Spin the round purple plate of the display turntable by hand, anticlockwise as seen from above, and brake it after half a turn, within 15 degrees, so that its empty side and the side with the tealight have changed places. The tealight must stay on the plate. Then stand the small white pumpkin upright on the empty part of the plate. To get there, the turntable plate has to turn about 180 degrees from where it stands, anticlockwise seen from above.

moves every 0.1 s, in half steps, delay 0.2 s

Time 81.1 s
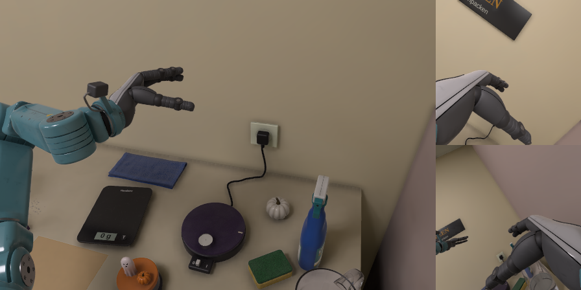C539 R513617263450503587580463547096t515488623i521606624m504606625e478679182 L480577391595518526525507403096t515512623i521394624m504394625e387597393

hold
L500506502502502502500
L499516506505504507500
L500532512507508514500
L500550518512512523500
L500560520515514527500
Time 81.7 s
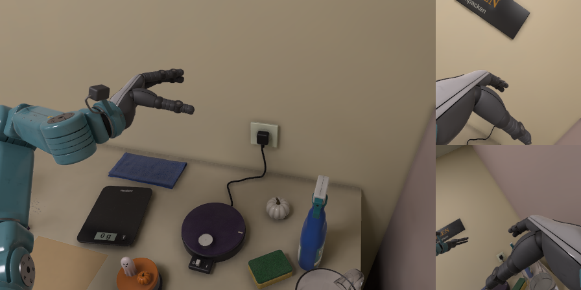C539 R513617263450503587580463547096t515488623i521606624m504606625e478679182 L480582393594524523520513403096t515512623i521394624m504394625e386601395

L500564520515516527500
L500566522515516527500
L500568520516516530500
L500568520516516530500
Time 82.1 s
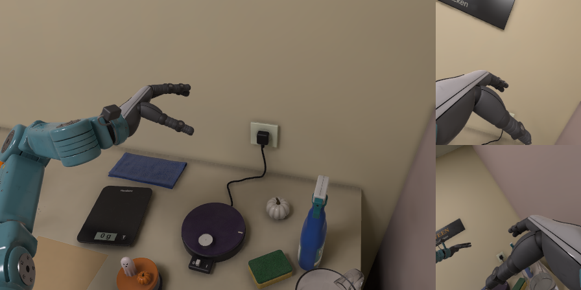C539 R513617263450503587580463547096t515488623i521606624m504606625e478679182 L479595396591539516507525403096t515512623i521394624m504394625e385620399

L502566521514516529500
L502568521514516529500
L500570520516516530500e493566486
L500570518517516528500
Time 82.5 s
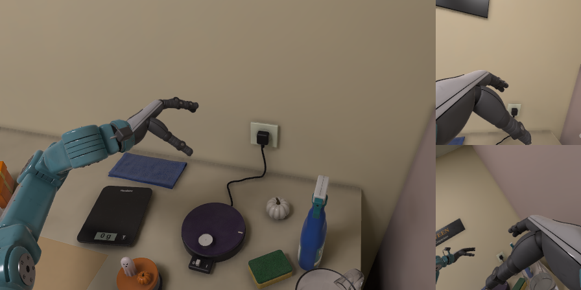C539 R513617263450503587580463547096t515488623i521606624m504606625e478679182 L479610401582556511489535407096t515512623i521394624m504394625e386639398

L501570516516516530500
L503570517516516530500
L503572517516516530500
L503572517514516529500
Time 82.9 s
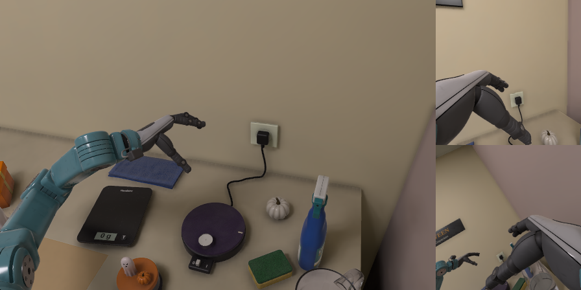C539 R513617263450503587580463547096t515488623i521606624m504606625e478679182 L479628405568573510467542416096t515512623i521394624m504394625e384650395

L503572517514516529500
L503574517517516528500
L503576515517516528500e481506492
L501576515514516529500e482496496
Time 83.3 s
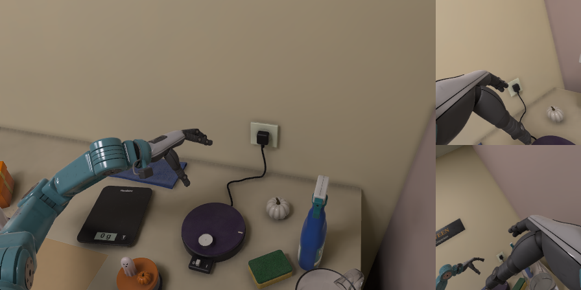C539 R513617263450503587580463547096t515488623i521606624m504606625e478679182 L479645408552584512448543426096t515512623i521394624m504394625e381655392

L501574515514516529500e486492499
L504572513515516527500
L504570511515514526500
L502556509512512521500
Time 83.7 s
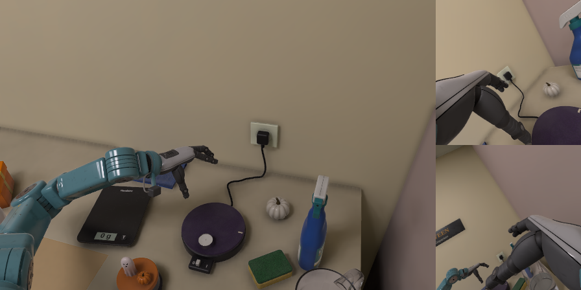C539 R513617263450503587580463547096t515488623i521606624m504606625e478680182 L479659411537592516433538436096t515512623i521394624m504394625e377654392

L501538506507508514500
L499522504504504509500
hold
hold
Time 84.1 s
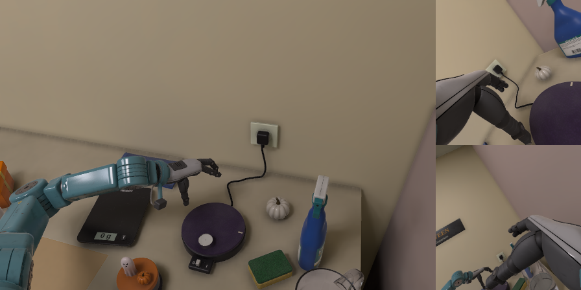C539 R513617263450503587580463547096t515488623i521606624m504606625e478680182 L479668413527594520425534443096t515512623i521394624m504394625e377652392

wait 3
L502498498
hold
hold
L502502502
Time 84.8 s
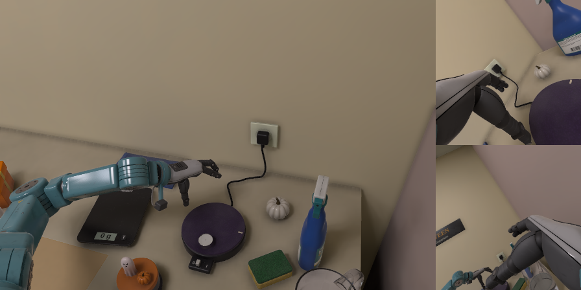C539 R513617263450503587580463547096t515488623i521606624m504606625e478680182 L479668413527594521425534443096t515512623i521394624m504394625e377652392

L506510509
L513520517
L516530520
L516536520
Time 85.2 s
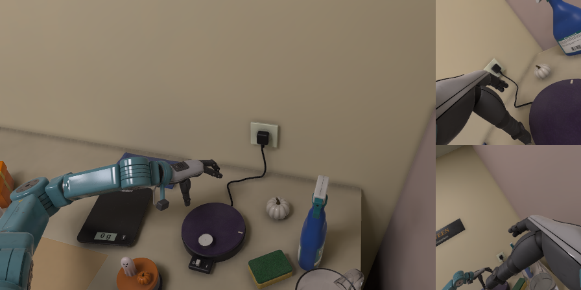C539 R513617263450503587580463547096t515488623i521606624m504606625e478680182 L481670415527594521425534443096t515512623i521394624m504394625e378651393

L511536515
L506534509
L503528505
L502522502e500504498
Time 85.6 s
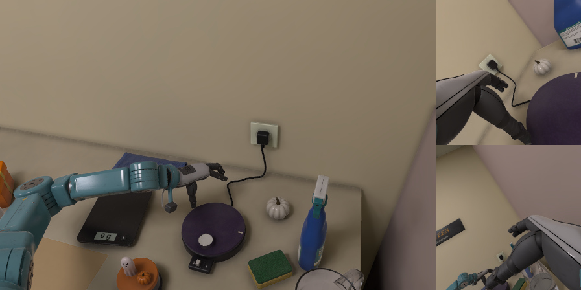C539 R513617263450503587580463547096t515488623i521606624m504606625e478680182 L483678418527594521425534443096t515512623i521394624m504394625e379652393

L502516500e498500500
L500510500
hold
hold
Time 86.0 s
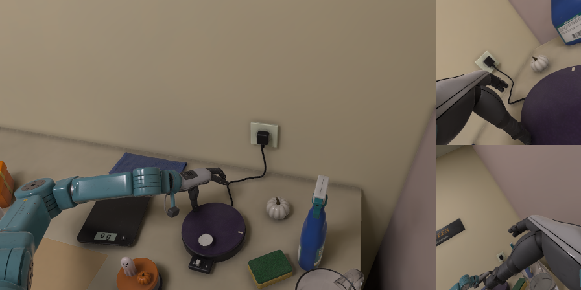C539 R513617263450503587580463547096t515488623i521606624m504606625e478680182 L484681418527594521425534443096t515512623i521394624m504394625e379652393

hold
L495504497
L490506490
L484506480500502500500
L482506470
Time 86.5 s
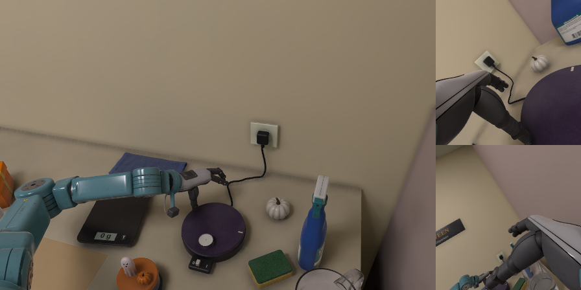C539 R513617263450503587580463547096t515488623i521606624m504606625e478680182 L483681417527594520425534443096t515512623i521394624m504394625e378653392

L482506458500504502500
L486506446500506502500
L496506438498510502500
L507506436498512500500
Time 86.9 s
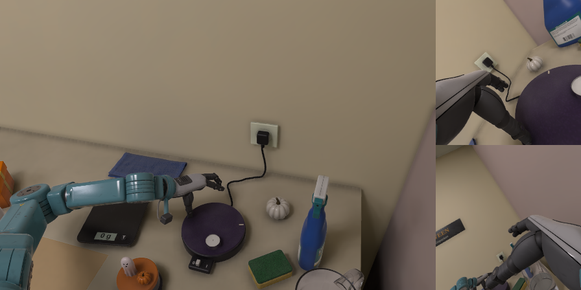C539 R513617263450503587580463547096t515488623i521606624m504606625e478680182 L479681410526595519423533445096t515512623i521394624m504394625e375656390

L519506438500516500500e513490509
L531504439500518500500
L540504443500518500500
L549504451500518498500
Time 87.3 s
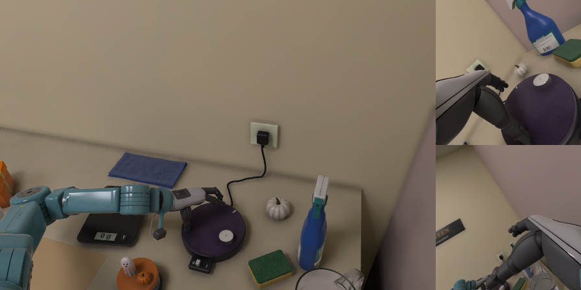C539 R513617263450503587580463547096t515488623i521606624m504606625e478680182 L483682395527595515417531454096t515514623i521394624m504394625e378654392

L555504462500518498500t501498501
L558504473500516498500t501497501
L562504486501512496500t500495502
L562502494501510496500
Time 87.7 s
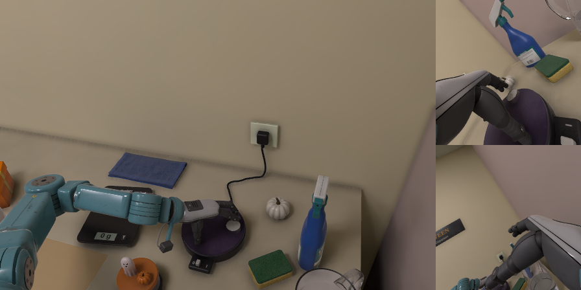C539 R513617263450503587580463547096t515488623i521606624m504606625e478680182 L492682387528595512412531463096t516515622i521394624m504394625e389652395

L558502506501508496500t498494502
L550502514t497495501
L537504518503502496500t497497501
L527504518t497499500
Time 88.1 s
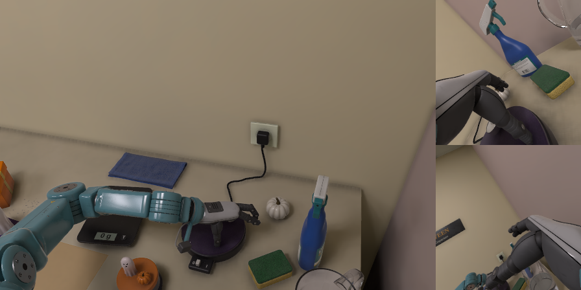C539 R513617263450503587580463547096t515488623i521606624m504606625e478680182 L504681386531595510411532468096t517511623i521394624m504394625e400659393

L517504516t497500500
L510506512t497501500
L505506507500500498500t497502499
hold
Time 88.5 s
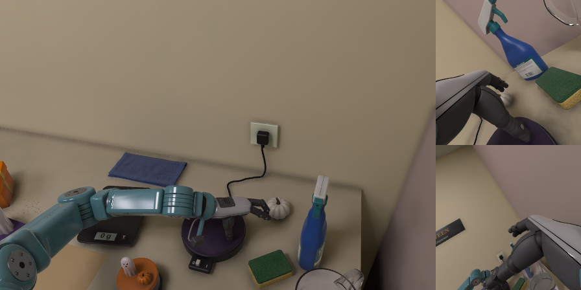C539 R513617263450503587580463547096t515488623i521606624m504606625e478680182 L510681390531594511411533469096t516509624i521394624m504394625e403660392

Lt497503499
Lt498503499
L500504500t499499500i500502501m500503500
L500498500t500495501m500501500
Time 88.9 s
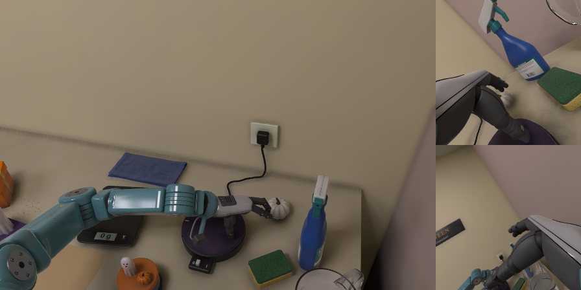C539 R513617263450503587580463547096t515488623i521606624m504606625e478680182 L510681390532594511411534469096t515510624i521394624m504394625e403660392

L500490502t500489503i500505502m500503501
L503478505504504501500t500499501i500502501m500503500
L509468508507508504500
L518464520511514504500t500504499
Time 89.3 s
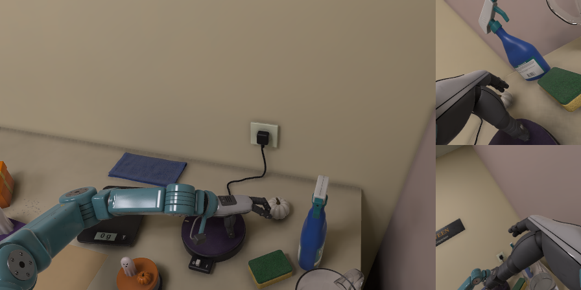C539 R513617263450503587580463547096t515488623i521606624m504606625e478680182 L510680390532594511411534469092t515504625i521398626m504396626e404659393

L530464533513518507500
L545474550516522509500
L559486561518524510500
L559506561516524509500
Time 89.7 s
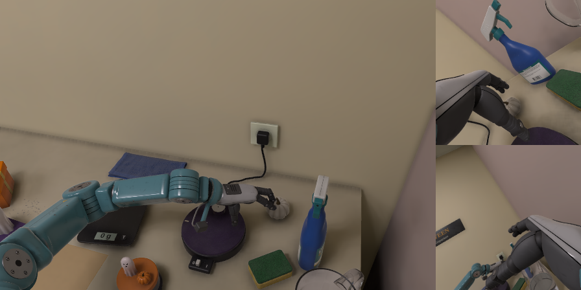C539 R513617263450503587580463547096t515488623i521606624m504606625e478680182 L515672396529594516407532482095t515508624i521398625m504399625e411655394

L549522553515522509500
L532528535513516507500
L517524518509510504500
L507514505
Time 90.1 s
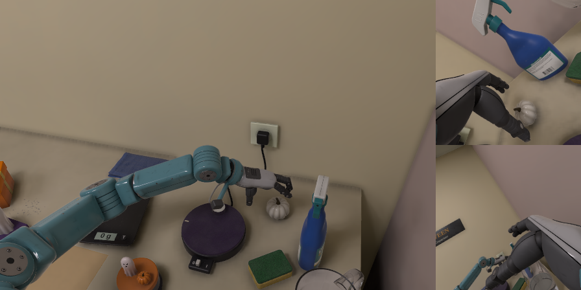C539 R513617263450503587580463547096t515488623i521606624m504606625e478680182 L526674408525594522403525501095t515508624i521398625m504399625e423654391

hold
L500502500
hold
hold
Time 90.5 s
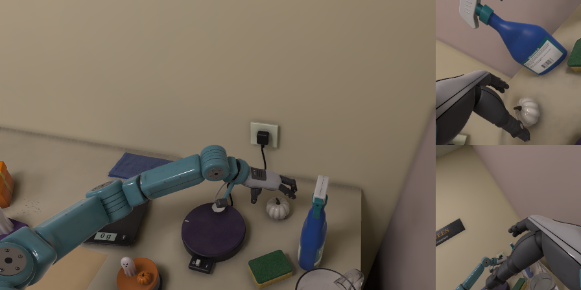C539 R513617263450503587580463547096t515488623i521606624m504606625e478680182 L528677409525594524403524505095t515508624i521398625m504399625e424654391

hold
hold
hold
L500502500
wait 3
L501516504t500495500i500504500m500505500
L504534509
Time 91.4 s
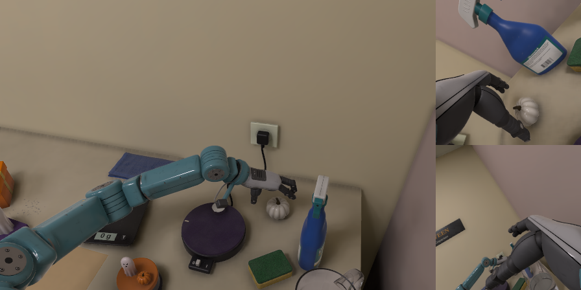C539 R513617263450503587580463547096t515488623i521606624m504606625e478680182 L528677409525594524403524505095t515508624i521398625m504399625e424654391

L510544512t500496500i500504500m500505500
L512546513t500501500i500499500m500501500
L512540511t500493501i500504501m500503500
L513532509t500498500i500501500m500501500
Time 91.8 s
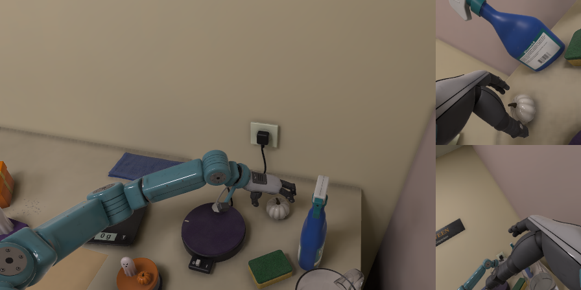C539 R513617263450503587580463547096t515488623i521606624m504606625e478680182 L529684411525594524403524505085t515503624i521403626m504404625e425657389

L509520506t500496500i500502500m500502500
L505512503t501488501i500507501m500505500
Lt500501500i500499500m499500500
Lt500505499i500499499m500498500
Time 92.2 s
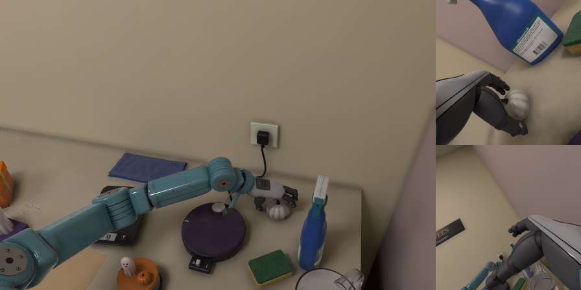C539 R513617263450503587580463547096t515488623i521606624m504606625e478680182 L531690413525594524403524505079t515499625i521405626m504406625e427658388

hold
L500500500
Lt500498500i500501500m500503500
Lt500492500i500507500m500509500
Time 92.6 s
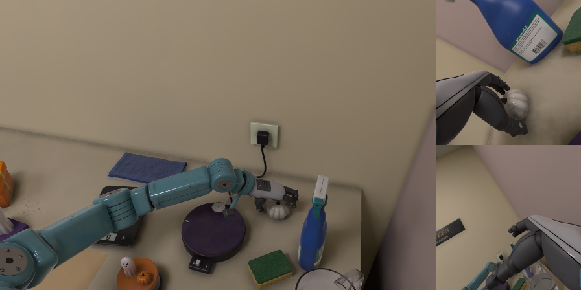C539 R513617263450503587580463547096t515488623i521606624m504606625e478680182 L532691413525594524403524505081t515501624i521406625m504405625e427658388

Lt500488500i500512500m500512500
Lt500489500i500511500m500512500
Lt500489500i500511500m500510500
Lt500496500i500502500m500500499
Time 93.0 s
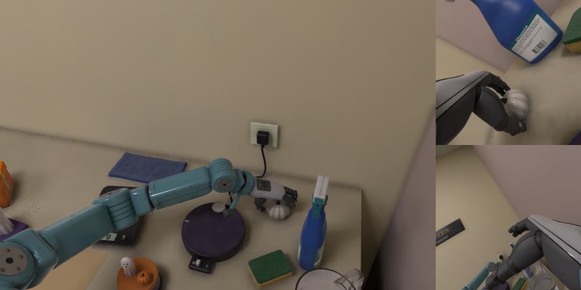C539 R513617263450503587580463547096t515488623i521606624m504606625e478680182 L532691413525594524403524505060t515491624i521416625m504417625e427658388

Lt501488499i500505499m500501499
Lt501479498i500510499m500504499
L500498500i499512499m500506499
L500488500t501478497i499516499m500509499
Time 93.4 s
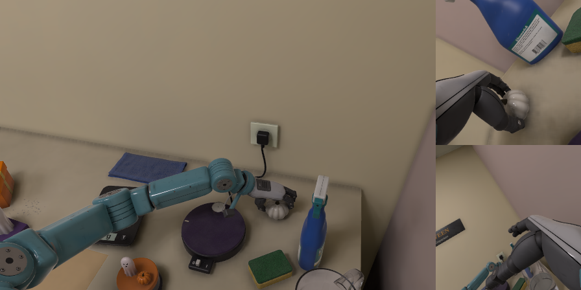C539 R513617263450503587580463547096t515488623i521606624m504606625e478680182 L532691413525594524403524505058t515490624i521416625m504417625e427658388

L498474500m500510499
L494452499
L491436496m501508499
L489438496
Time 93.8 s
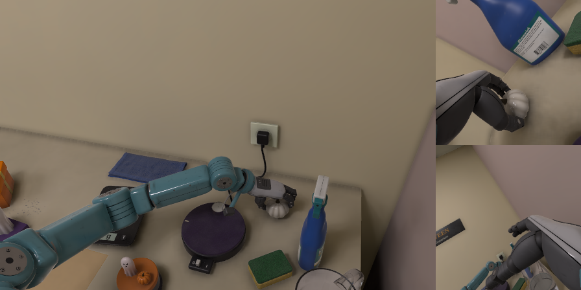C539 R513617263450503587580463547096t515488623i521606624m504606625e478680182 L531687413524594524403524505056t515489624i521417626m504418625e427657389

L487454495
L493474496
hold
hold
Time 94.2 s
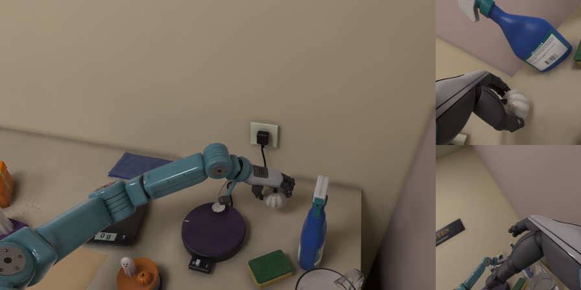C539 R513617263450503587580463547096t515488623i521606624m504606625e478680182 L529676412525594524403524505056t515489624i521417626m504418625e425653391

hold
L487496493500504500500
L471492484500508500500
L448486473500514500500
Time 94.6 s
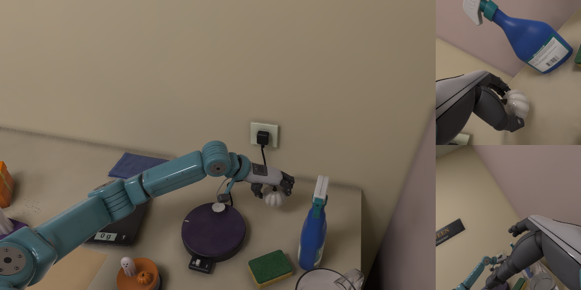C539 R513617263450503587580463547096t515488623i521606624m504606625e478680182 L529675412525594524403524505056t515489624i521417626m504418625e424653391

L432486464500518500500
L419488457500518500500
L413490454498520500500
L411492454498522500500e398432522
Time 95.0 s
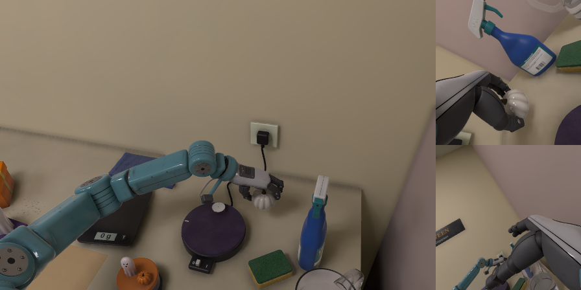C539 R513617263450503587580463547096t515488623i521606624m504606625e478680182 L517673406528594522404525515056t515489624i521417626m504418625e409650396

L411498454500522500500e401400517
L416502452500524502500
L424506454498524502500e440342494
L436512463498524502500
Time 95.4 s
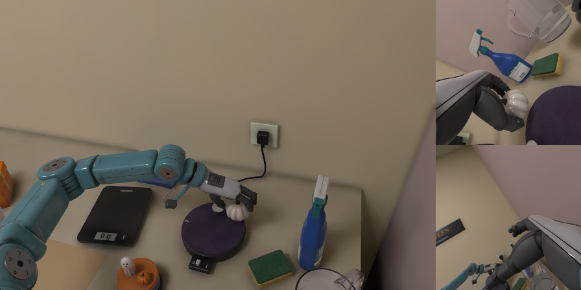C539 R513617263450503587580463547096t515488623i521606624m504606625e478679182 L498672396531593518408525530056t515489624i521417626m504418625e388630399

L446516475500520500500
L458520483500518500500
L470522488498514500500
L484526491
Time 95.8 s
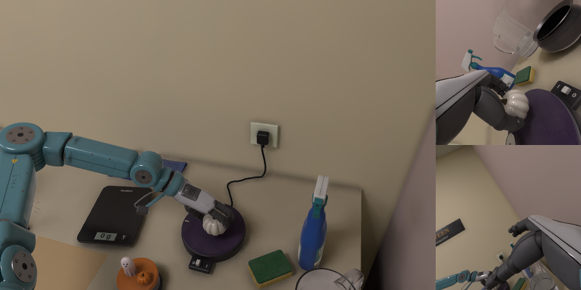C539 R513617263450503587580463547096t515488623i521606624m504606625e478680182 L485675388533594512414525545056t515489624i521417626m504418625e381612397

L491526494500502502500
L495520497
L498512500
L500506502
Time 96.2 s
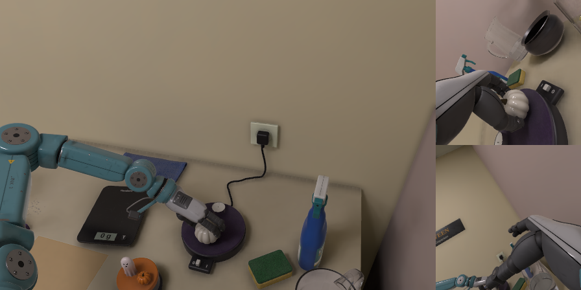C539 R513617263450503587580463547096t515488623i521606624m504606625e478680182 L482681386533594510416525549056t515489624i521417626m504418625e381614397

hold
hold
hold
Lt501489499i500508499m500504499
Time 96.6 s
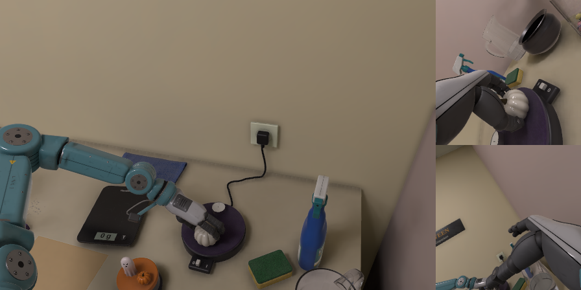C539 R513617263450503587580463547096t515488623i521606624m504606625e478680182 L482681386533594510416524549056t515489624i521417626m504418625e381614397

Lt499500500i500501500m500501500
Lt500501500i500499500m500499500
Lt500501500i500498500m500498500
Lt500501500i500498500m500498500
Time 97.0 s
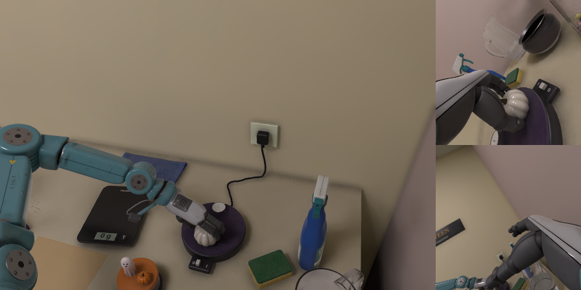C539 R513617263450503587580463547096t515488623i521606624m504606625e478680182 L482681386533594510416524549060t515491624i522415626m504417625e381614397

Lt500502500i500498500m500497500
Lt500508500i500492500m500491500
Lt500510500i500490500m500489500
Li499493500
hold
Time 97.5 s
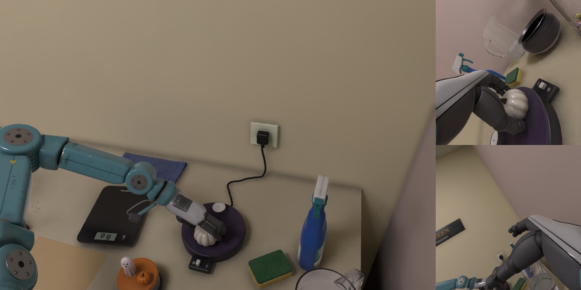C539 R513617263450503587580463547096t515488623i521606624m504606625e478680182 L482681386533594510416524549076t515498625i522407626m504408626e381614397

hold
hold
L498496500
L494488499
L488474498
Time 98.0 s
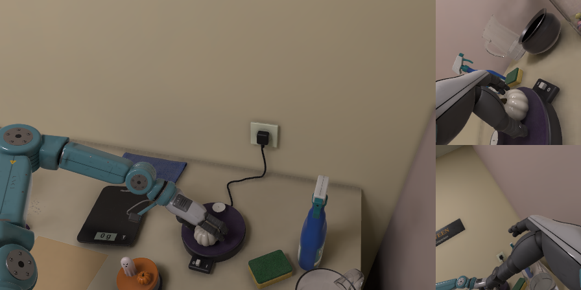C539 R513617263450503587580463547096t515488623i521606624m504606625e478680182 L482681386533594510416524549083t515502624i521405626m504404625e381614397

L482456496
L478438496
L476424495
L477416493
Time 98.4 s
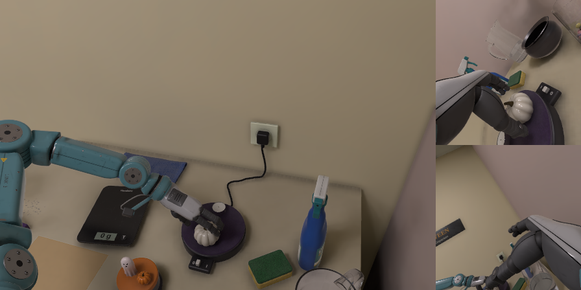C539 R513617263450503587580463547096t515488623i521606624m504606625e478680182 L478672386533594510416524549083t515502624i521405626m504404625e376608394

L481412492e471458474
L487424491e478468479
L491448494e484482487
L496470497
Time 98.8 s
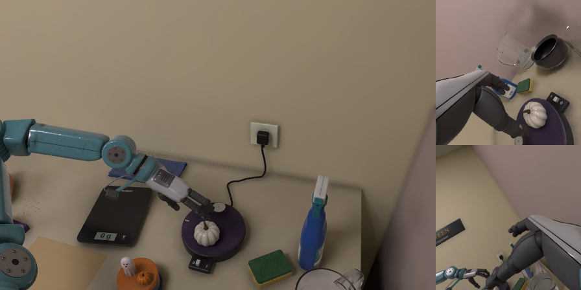C539 R513617263450503587580463547096t515488623i521606624m504606625e478679182 L474654384533594510416524549083t515502624i521405626m504404625e370600389

hold
hold
L500500500
hold
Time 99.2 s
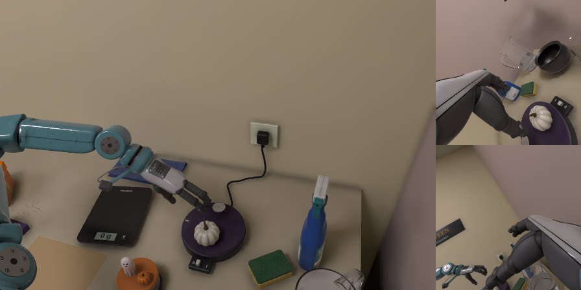C539 R513617263450503587580463547096t515488623i521606624m504606625e478679182 L473651384533594510416524549083t515502624i521405626m504404625e368599388

hold
hold
hold
hold
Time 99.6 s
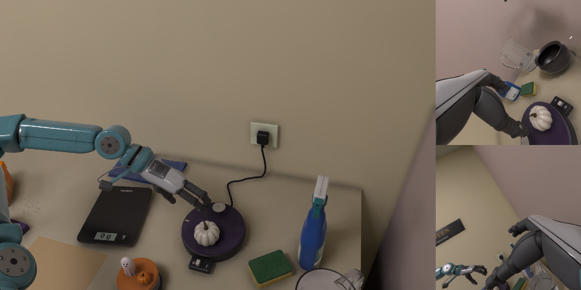C539 R513617263450503587580463547096t515488623i521606624m504606625e478679182 L473650384533594510416524549083t515502624i521405626m504404625e368599388

hold
hold
hold
hold
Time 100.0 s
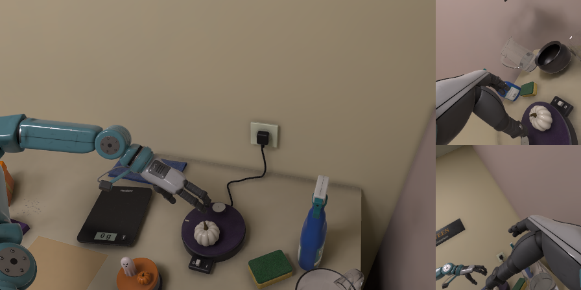C539 R513617263450503587580463547096t515488623i521606624m504606625e478679182 L473650384533594510416524549083t515502624i521405626m504404625e368599388

done
